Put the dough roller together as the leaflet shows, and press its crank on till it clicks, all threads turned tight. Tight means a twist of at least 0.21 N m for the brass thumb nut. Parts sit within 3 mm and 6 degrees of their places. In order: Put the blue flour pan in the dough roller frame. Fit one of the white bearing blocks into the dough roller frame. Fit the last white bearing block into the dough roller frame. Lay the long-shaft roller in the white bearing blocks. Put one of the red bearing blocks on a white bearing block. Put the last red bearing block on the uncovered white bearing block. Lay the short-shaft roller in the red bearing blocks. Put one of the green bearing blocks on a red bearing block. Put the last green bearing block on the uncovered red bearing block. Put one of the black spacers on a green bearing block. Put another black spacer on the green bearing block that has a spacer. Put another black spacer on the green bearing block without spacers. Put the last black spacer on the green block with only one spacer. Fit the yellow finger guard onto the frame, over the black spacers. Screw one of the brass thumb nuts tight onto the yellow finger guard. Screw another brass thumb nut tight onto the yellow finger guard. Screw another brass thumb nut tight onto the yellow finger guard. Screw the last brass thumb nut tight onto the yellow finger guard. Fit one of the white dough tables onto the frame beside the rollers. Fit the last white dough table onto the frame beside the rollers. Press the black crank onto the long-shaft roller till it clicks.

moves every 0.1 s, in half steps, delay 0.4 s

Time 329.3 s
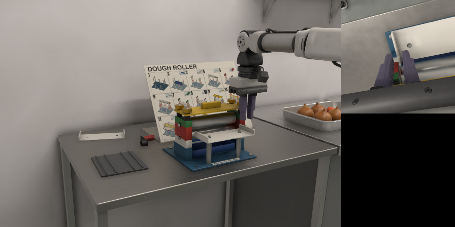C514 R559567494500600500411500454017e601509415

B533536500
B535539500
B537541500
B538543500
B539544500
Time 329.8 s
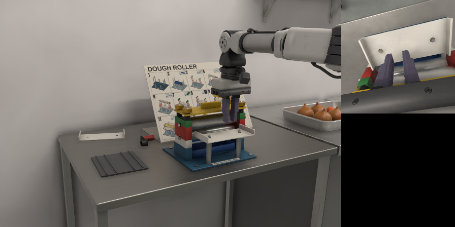C514 R543567486500600500411500454017e586509407

B540544500
B539543500
B538541500
B536540499
B533537499
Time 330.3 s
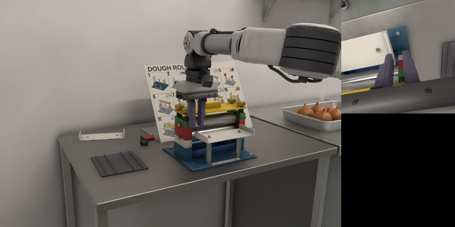C514 R517567474500600500411500454017e559509395

B530534500
B527530500
B523525500
B518520500
B513515500
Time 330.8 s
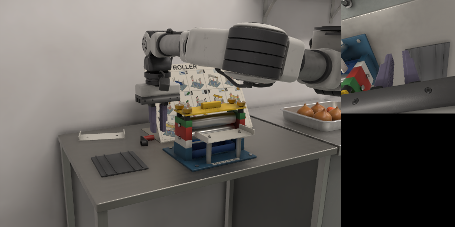C514 R490568461500600500411500454017e533509382

B509510500
hold
hold
hold
hold
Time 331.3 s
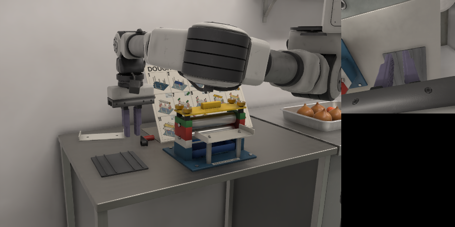C514 R475568454501600500411500454017e518509375

hold
R493498532500502500509
R488498571500506500500
R479508606500510500500e437502583
R475518624500510500500e432504604
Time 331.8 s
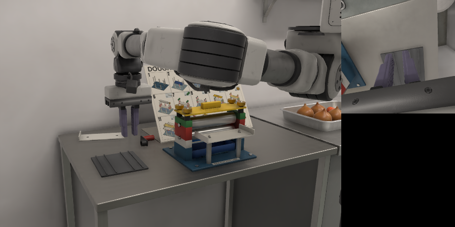C514 R474567454500600500411500454017e517509375

R475524635500512500500e433512619
R475526639501512502500e441518624
R475528639501512502500e450520631
R474530637501512502500e462520633
R474532637503512501500e473524634
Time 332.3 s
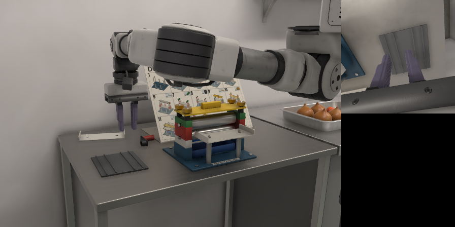C514 R470569473501600499409500459026e505509390

R472532638503510501500e484526636
R473536636501510502500e495526643
R473536634501512502500e507530647
R475536624501512502500e520528640
R478534608501510502500
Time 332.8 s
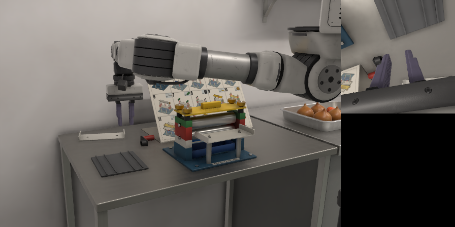C514 R463576509500600499405500470026e493514425

R485528580501506502500
R489522551501504502500
R492514524
hold
hold
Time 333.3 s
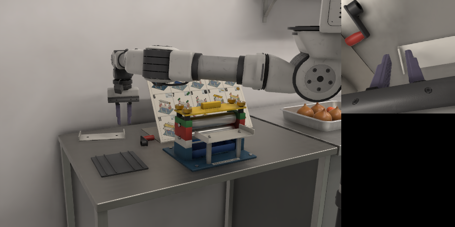C514 R457585542500600499402500479026e496522462

hold
R500522500502500499500
R499544503
R499552503
R501542502
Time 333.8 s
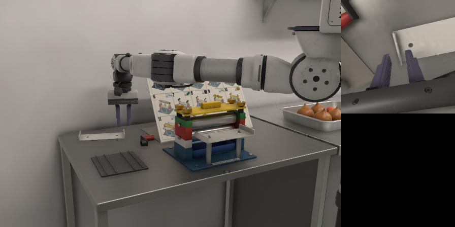C514 R455588549500600499402499481026e499524471

R502524499
hold
hold
hold
hold
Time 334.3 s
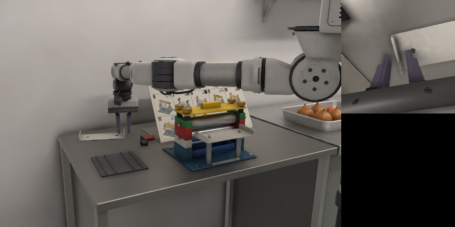C514 R455597549500600500402500481026e500529471

hold
R501500502
hold
hold
hold
R500500500500500500474
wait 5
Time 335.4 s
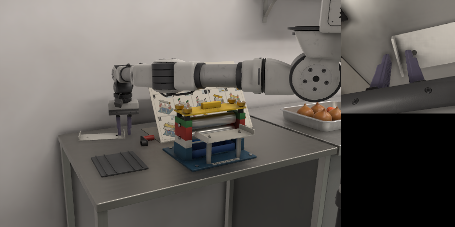C514 R455598549500600500402500481026e500530471

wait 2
R499488498
R500466496500502500500e496476489
R498446477500512500500e487464464
R497440446500526500500e474462435
R499442415500544500500e467464399
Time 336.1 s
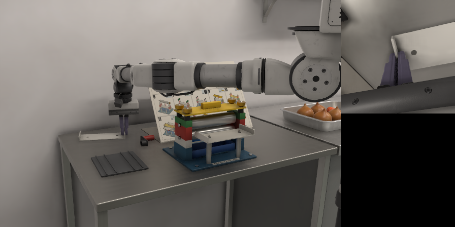C514 R455598549500600500402500481003e500530471

R502438395500560500500e471462376
R510438383499574498500e479464373
R518438382497586499500e490464376
R527438388498594501500e500468379
R537436397500600500500e508470384
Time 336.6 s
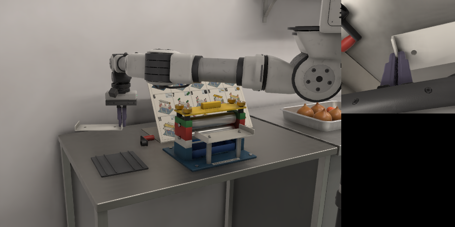C514 R455586539500600500400500499003e495522458

R546438411499604498500e514474399
R554444427497606499500e516476422
R561448446497606499500e516484434
R570450464499606498500e513486455
R579454484499606498500e509492471
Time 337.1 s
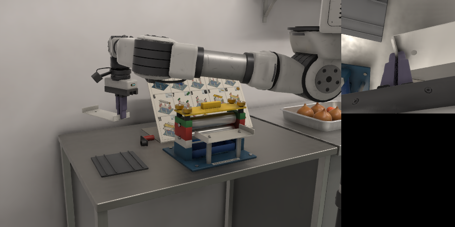C514 R461570510499600500428499569003e493513426

R585458500499604498500e504494492
R590466520500602500500e498496511
R595474538500596500500e492500531
R589484546499584498500e489500545
R576494549499566498500
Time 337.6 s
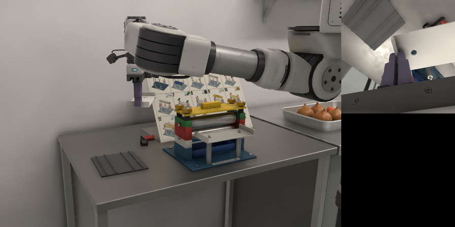C514 R478556497500600499515501599003e496509410

R556506541501548497500
R536518529501528497500
R521518516502514499500
hold
R501502502
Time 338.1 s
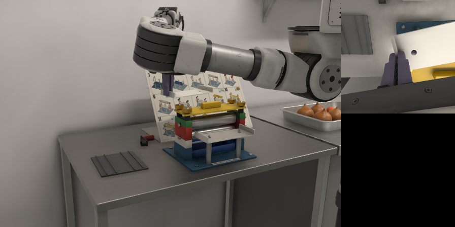C514 R500551506499600499581501558003e495508418

hold
R498500501499500498500
R500500500
hold
R500514500
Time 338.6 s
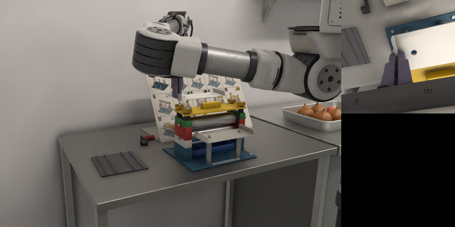C514 R505553510500600500589500546003e494511423

R497536503e498514501
R497556503e497522499
R500564500e497530499
R501562497500500500500e498530494
R503556497
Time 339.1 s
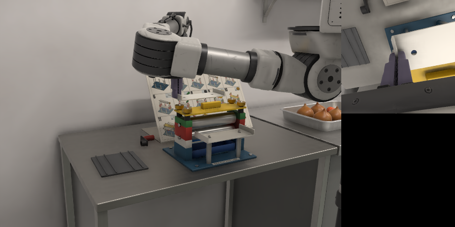C514 R505554510500600499589500546003e493511423

R501546497
R501534497
R500524500
R500518500
R500514500
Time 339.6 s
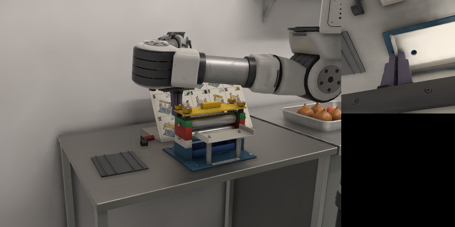C514 R505570510500600499589500546003e493518422

hold
hold
hold
R500500500500500500514
hold
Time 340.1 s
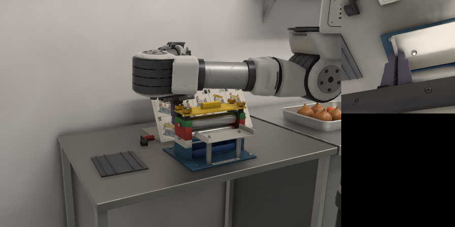C514 R505577510500600499589500546003e493522422

hold
hold
hold
hold
R500486500
R498458501500496500500
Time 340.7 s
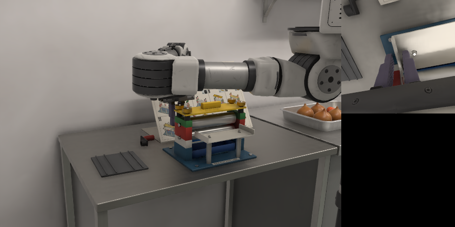C514 R505577510500600499589500546017e493522422

R487446505499480503500e501464508
R468454512498454505500e500462513
R451472518498428507500e501466519
R441494520500412511500e500476523
R436512522500406513500e499488526
R434524522503404514500e498498524
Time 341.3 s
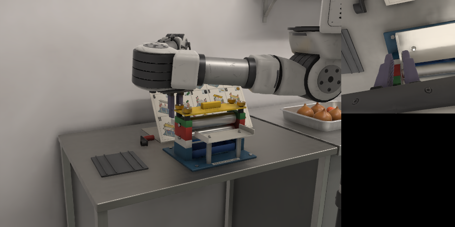C514 R503569511499600499584501555017e493519422

R434536522503404514500e498504529
R437546521506406515500e497512527
R445554518507418514500e497518527
R456558514506436511500
R470554511505456507500
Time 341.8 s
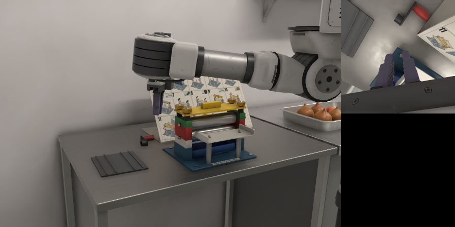C514 R487570516492600495518506598017e493514428

R483546506502474506500
R492530503501488504500
hold
R500502500
hold
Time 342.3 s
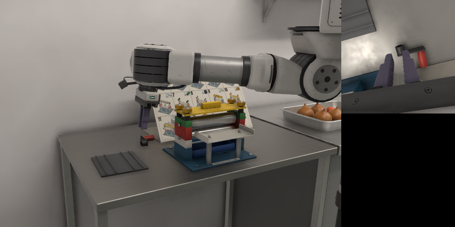C514 R476584520486599493459501591017e492519435

hold
R500500500500500500520
hold
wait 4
R500514500
R500540500
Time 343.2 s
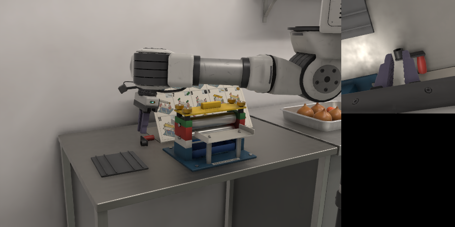C514 R475587520485599493456500590018e492521435

R500556500e499524503
R500554500e501520502
R502536499
R502518499
hold
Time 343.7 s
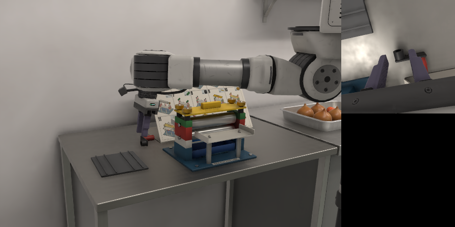C514 R475590520485599492456500590037e492523435

hold
hold
R500498500500500500463
hold
hold
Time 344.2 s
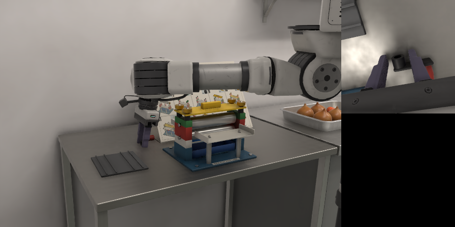C514 R475598520485599493456500590037e492526436

hold
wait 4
R496488501
R492466503
R482438504
R470412507
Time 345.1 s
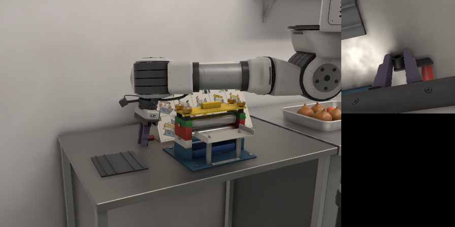C514 R475598520485599493456500590021e492526436

R475392503e503442503
R500380496e505436492
R533378486e508436480
R560384478e510438475
R580398475499498498500e511444472
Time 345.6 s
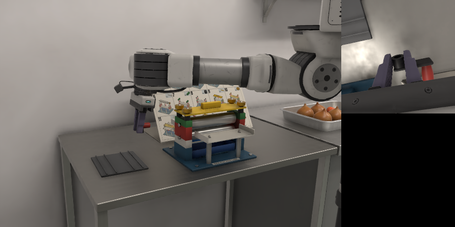C514 R471583521485599493456500590021e492521436

R594410476e511452479
R605420478e512454487
R613430482e512456493
R620440484e513458501
R626450488501498497500e512462510
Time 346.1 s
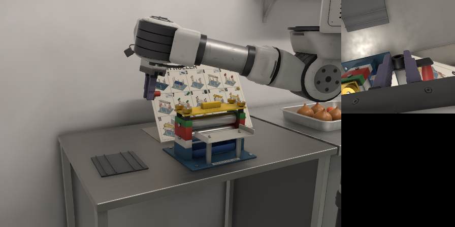C514 R484554516485599493456500590021e494505432

R629460493e513464523
R632472500e514462538
R634488506499500496500e515466552
R636504512e516470567
R632526517501498497500e513488582
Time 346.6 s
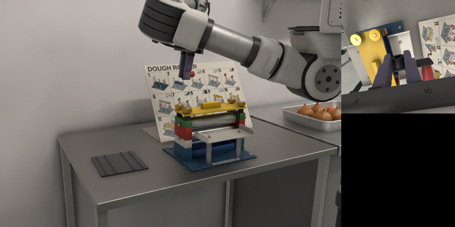C514 R514537512485599493455499589021e497493430

R623548523501498497500e506520602
R610572526e506534604
R591594528e513532598
R571610525e513534582
R553620521501498497500e511544571
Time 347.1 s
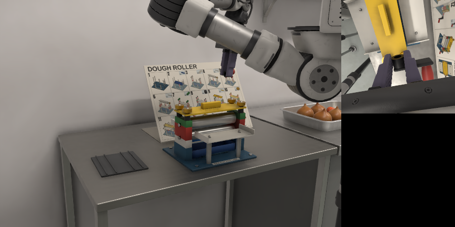C514 R548538515486599493454500589021e501485445

R535622515e506550556
R521614509e503550542
R510592505e500544528
R505566502e501532519
R503538501
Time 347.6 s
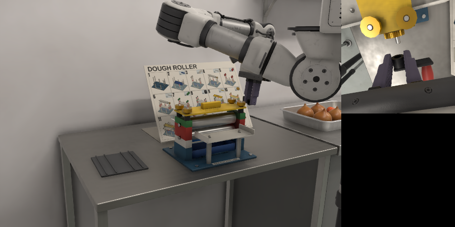C514 R568564521487599493454501589021e504494469

R500516500
hold
hold
hold
R490498495
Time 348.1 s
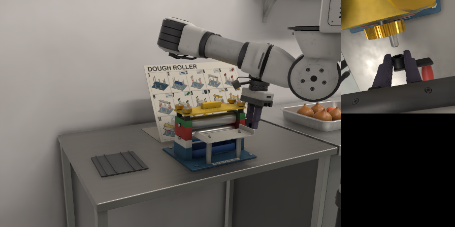C514 R570583522488599493454500589021e505504477

R482498492
R479500491
R484500491
R486500492
R487500494
hold
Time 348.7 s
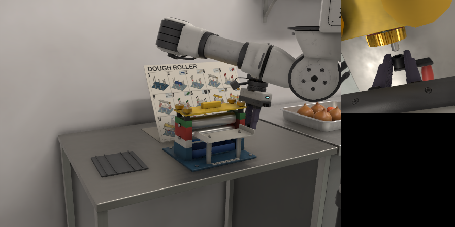C514 R568583521488599493454500589021e504504475

R497500497
hold
hold
hold
R495500498
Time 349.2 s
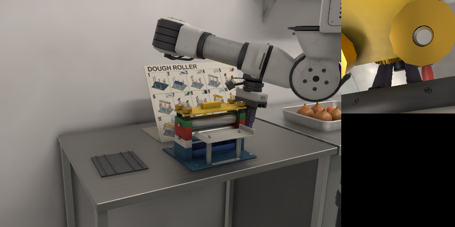C514 R565583519488599493454500589021e502504471

R490500495
R487500494
R487500494
R487500494
R487500494
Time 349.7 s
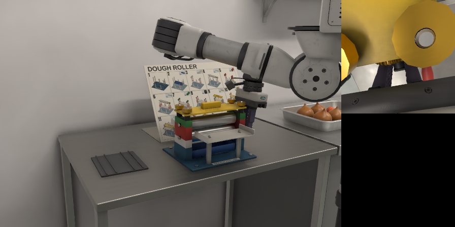C514 R564583519488599493454500589021e501504470

R487500494499500503500
hold
hold
R493500498
R498500501
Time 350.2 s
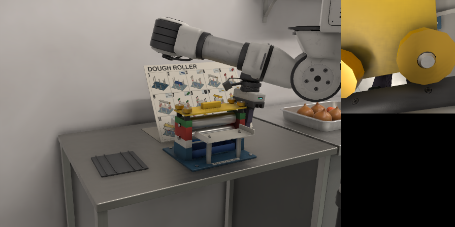C514 R562583518489599494454500589021e500504467

R503500503
R508500504
R508500504
hold
hold
R497500499
